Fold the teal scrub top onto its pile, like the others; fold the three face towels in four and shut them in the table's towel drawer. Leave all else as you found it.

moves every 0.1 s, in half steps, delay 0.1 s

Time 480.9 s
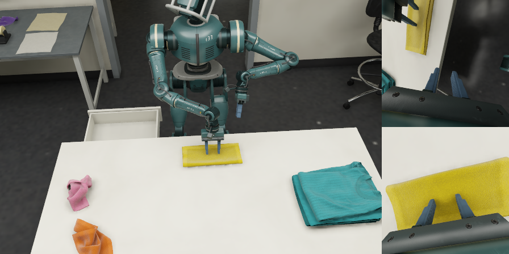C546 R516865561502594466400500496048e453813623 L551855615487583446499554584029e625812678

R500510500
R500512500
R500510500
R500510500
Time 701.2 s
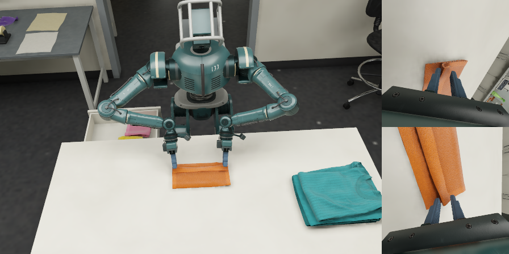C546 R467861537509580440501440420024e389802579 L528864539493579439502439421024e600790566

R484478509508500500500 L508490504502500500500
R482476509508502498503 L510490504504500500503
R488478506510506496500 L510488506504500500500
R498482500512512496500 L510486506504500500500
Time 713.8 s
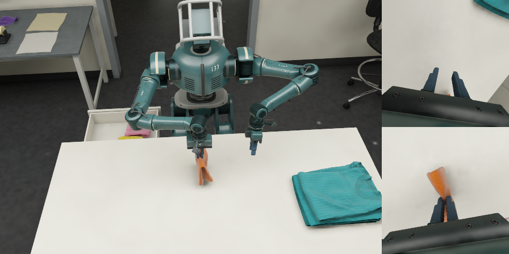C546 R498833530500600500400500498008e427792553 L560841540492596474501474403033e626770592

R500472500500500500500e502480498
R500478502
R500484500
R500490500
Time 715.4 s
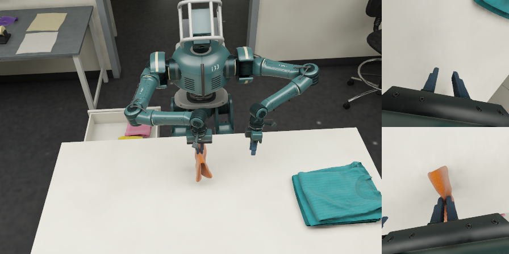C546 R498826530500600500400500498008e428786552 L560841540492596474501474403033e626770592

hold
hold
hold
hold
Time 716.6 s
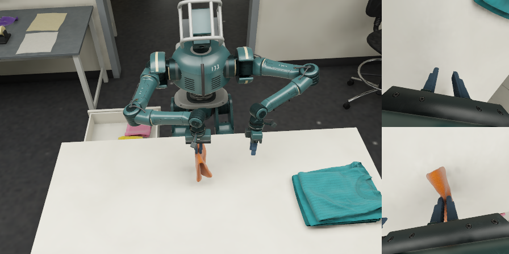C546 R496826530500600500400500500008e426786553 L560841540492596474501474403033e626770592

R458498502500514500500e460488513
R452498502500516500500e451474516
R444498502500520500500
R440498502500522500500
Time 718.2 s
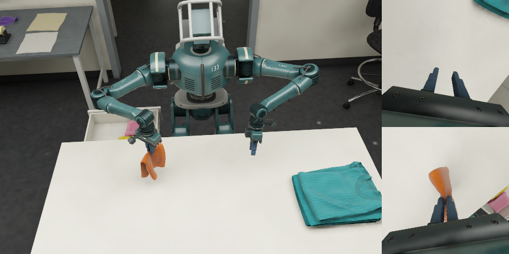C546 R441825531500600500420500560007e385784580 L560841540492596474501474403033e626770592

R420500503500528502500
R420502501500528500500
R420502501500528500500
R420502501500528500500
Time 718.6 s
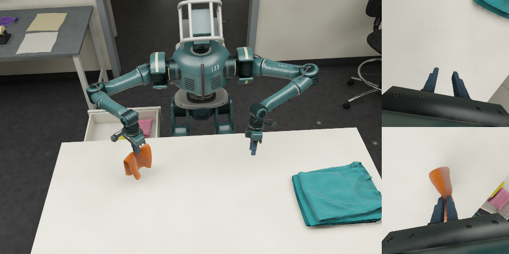C546 R424825532500600500433500574007e378784590 L560841540492596474501474403033e626770592

R420502501500526502500
R422504501500526502500
R422504503500528502500
R420502503500528500500
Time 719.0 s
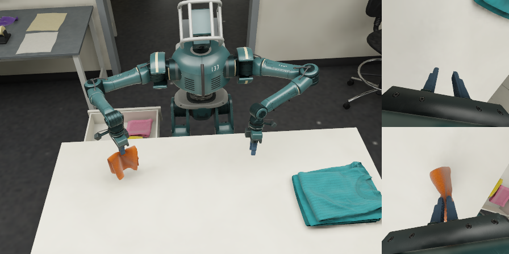C546 R407826532500600500448500585007e374784598 L560841540492596474501474403033e626770592

R420502501500528500500
R422502501500526500500
R424502501500526502500
R426502501500526502500
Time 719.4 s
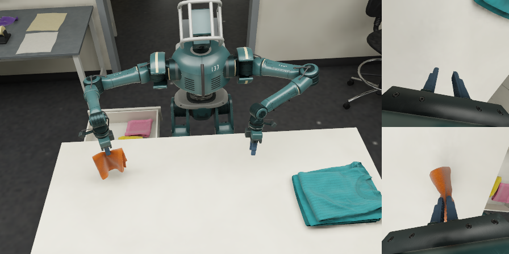C546 R390826532500600500466500594007e372784604 L560841540492596474501474403033e626770592

R430502501500524502500e494494512
R436502502500522500500e496494510
R444502502500520500500e496496506
R448502502500518500500
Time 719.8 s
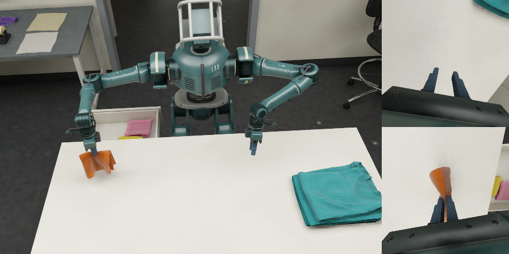C546 R376827532500600500482499598007e371783607 L560841540492596474501474403033e626770592

R456502500500516502500
R462500501500514502500
R468500501500512502500
R472500501500510500500
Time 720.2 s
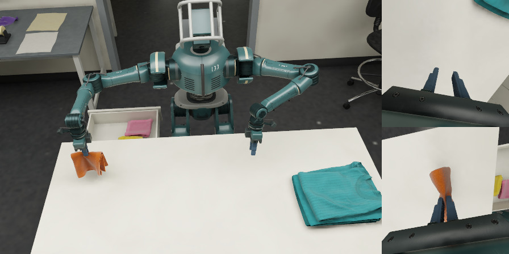C546 R366827533500600501493499600007e371783607 L560841540492596474501474403033e626770592

R484502499
hold
R500500500
hold
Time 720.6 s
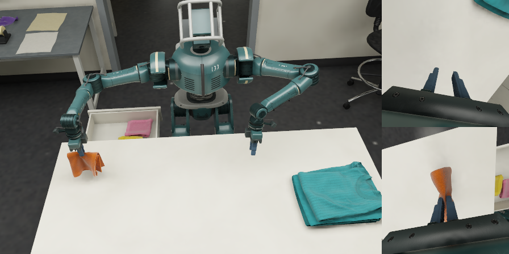C546 R362827533500600501498499600007e371783606 L560841540492596474501474403033e626770592

hold
hold
hold
B499500500
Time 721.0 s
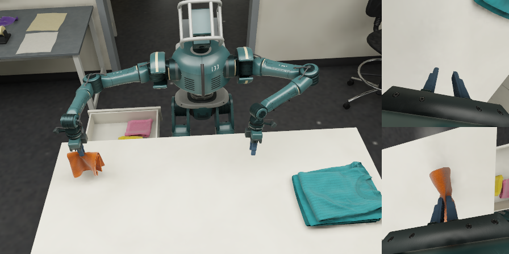C546 R362827533500600501497499600007e371783607 L560841540492596474501474403033e626770592

B492500500
B482500500
R500498502498502500500 B469499499
R500496504 B458499499
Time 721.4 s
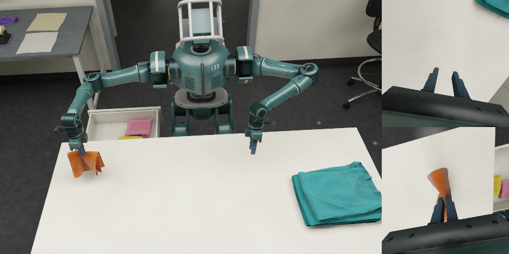C546 R362828535500600501497499600007e371783610 L560841543492596474501474403033e626770595

B449499499
B442499499
B436499499
B433499499
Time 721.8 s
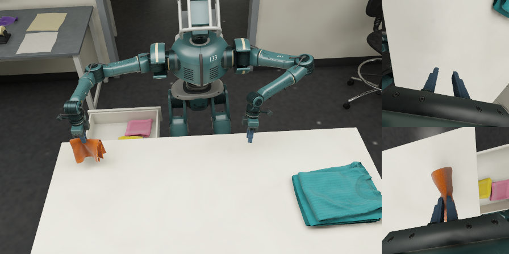C546 R361827556500600500498500600007e370783631 L558841563492596474501474403033e625770615

B432499499
B433499499
B436499499
B442499499
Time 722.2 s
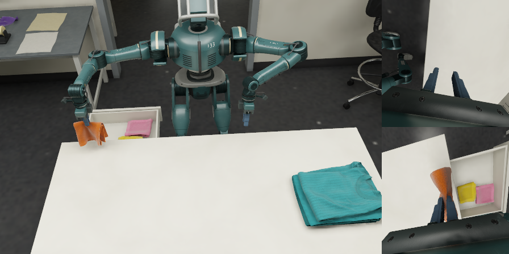C546 R359827586500600500498500600007e368783660 L556841592492596474501474403033e623770643

B449499499
B459500499
L500502498502500500500 B469500500
B480500500
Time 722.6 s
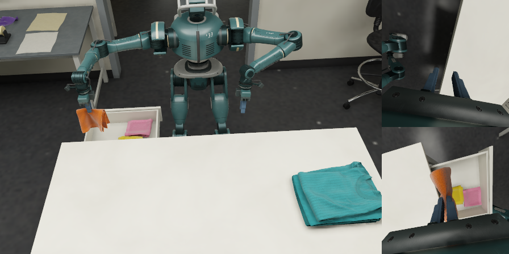C546 R358827608500600500499500600007e367783682 L555841614492596474500474404033e622770665

hold
hold
hold
hold
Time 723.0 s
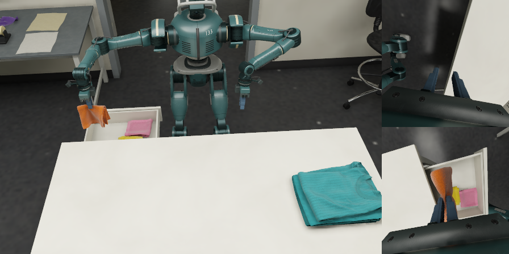C546 R357827613500600500499500600007e367783687 L555841619492596475500475403033e622770670

hold
R500500500
hold
hold
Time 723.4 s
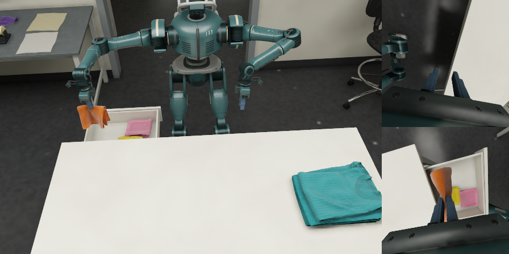C546 R358827613500600500499500600007e367783687 L555841618492596475500475403033e622770670

hold
hold
hold
hold
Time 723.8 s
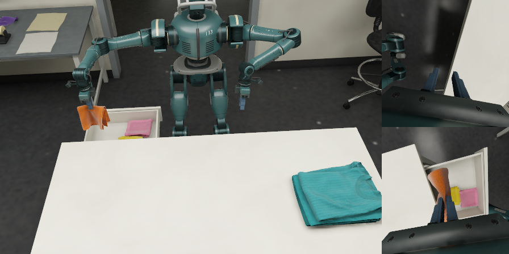C546 R358827613500600500499500600007e367783687 L555841618492596475500475403033e622770670

hold
E495500
E474503
E442508
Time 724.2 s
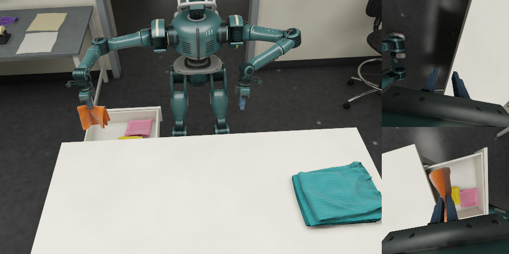C546 R358827613500600500499500600007e367783687 L555841618492596475500475403033e622770670

E408513
E383516
E373517
E381515
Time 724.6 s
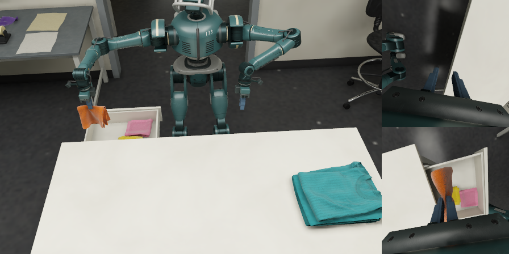C546 R358827613500600500499500600007e367783687 L555841618492596475500475403033e622770670

E407512
E443507
hold
hold
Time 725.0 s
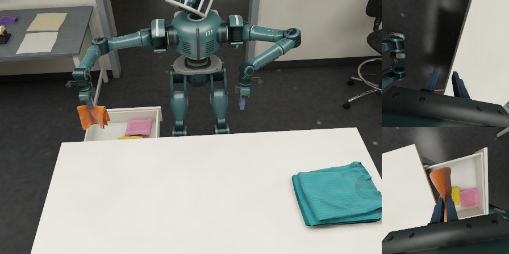C546 R358827613500600500499500600007e367783687 L555841618492596475500475403033e622770670

hold
hold
hold
hold
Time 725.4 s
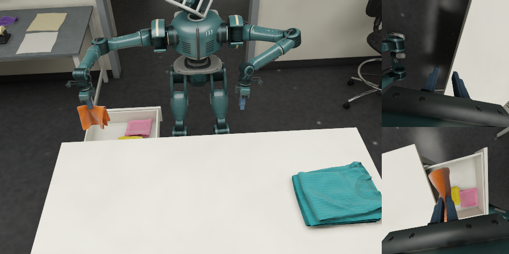C546 R358827613500600500499500600007e367783687 L555841618492596475500475403033e622770670

hold
hold
hold
hold
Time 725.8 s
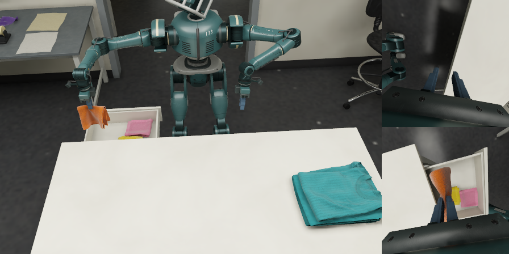C546 R358827613500600500499500600007e367783687 L555841618492596475500475403033e622770670

hold
hold
hold
R500508500
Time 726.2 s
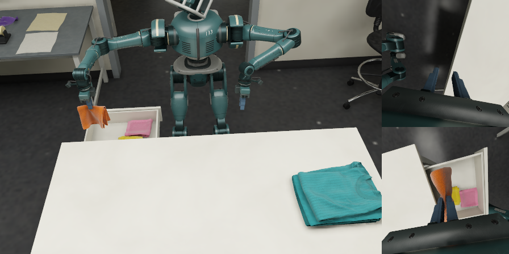C546 R358827613500600500499500600007e367783687 L555841618492596475500475403033e622770670

R500518500
R500530500
R500536497
R500544497
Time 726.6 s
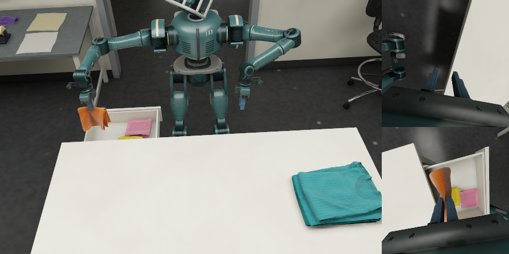C546 R358831613500600500499500600007e367783687 L555841618492596475500475403033e622770670

R500552497500500500500
R500554497
R502554496
R501556499
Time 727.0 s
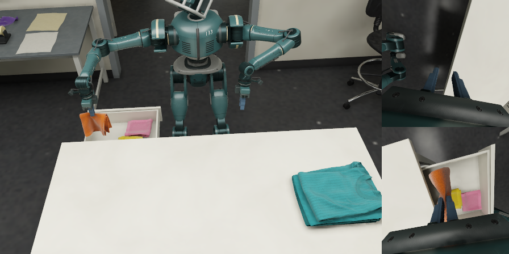C546 R358841612500600500498500600007e367785687 L555841618492596475500475403033e622770670

R501556499
R500554497
R500554497500500500500
R500554500
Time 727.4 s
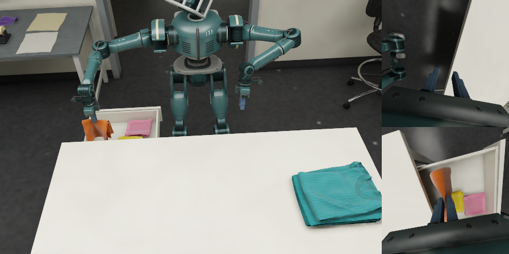C546 R358853611500600500498500600007e368787685 L555841618492596475500475403033e622770670

R500554500
R500554497
R500552497
R500546500
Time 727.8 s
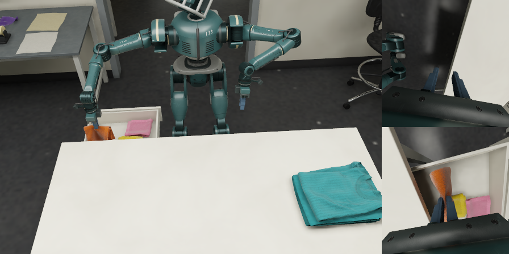C546 R358864611500600500498500600007e369791683 L555841618492596475500475403033e622770670

R500540500
R499532499
R500524500
R500512500
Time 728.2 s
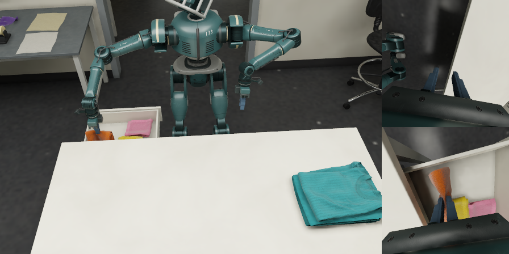C546 R358873611500600500498500600007e370793681 L555841618492596475500475403033e622770670

hold
hold
hold
hold
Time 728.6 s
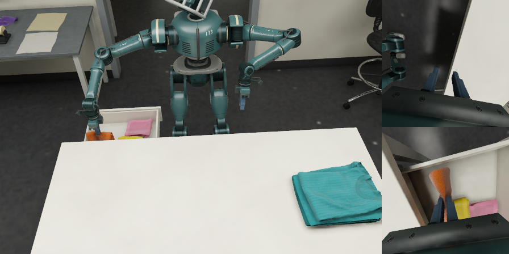C546 R358875611500600500498500600007e370794680 L555841618492596475500475403033e622770670

hold
R499498499
hold
hold
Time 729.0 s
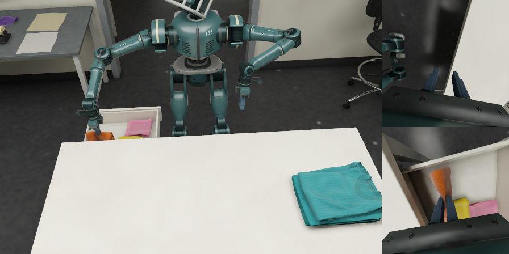C546 R358875611500600500498500600007e370794680 L555841618492596475500475403033e622770670

hold
hold
hold
hold
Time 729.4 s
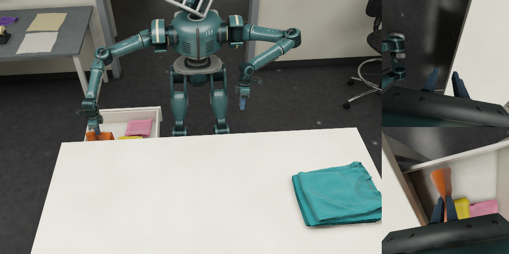C546 R358875611500600500498500600007e370794680 L555841618492596475500475403033e622770670

hold
hold
hold
hold
